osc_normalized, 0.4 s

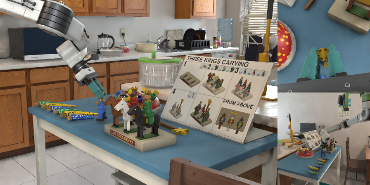R 628 411 115, 62 17 -77, 26 -97 0, 20. Base. Camera 1445 -720 403, -48 85 -20, 87 49 0

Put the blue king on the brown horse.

[0.014, -0.002, 0.520, 0.003, 0.001, 0.246, 1.00, 0.000, 0.000, 0.000]
